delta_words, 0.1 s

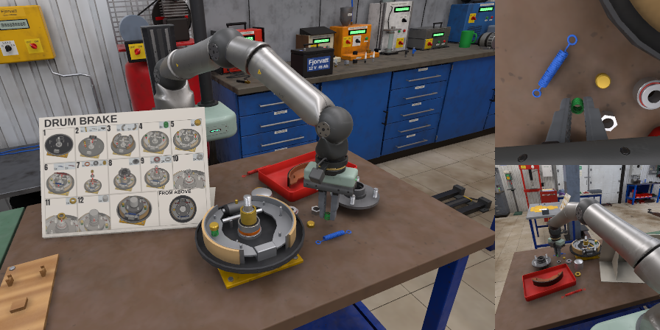R 168 455 634, 0 100 0, -89 0 46, 14. Camera 487, -3 44 90, 100 6 0

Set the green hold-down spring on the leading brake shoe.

R left 21 up 33 near 10 cw 10 close 14
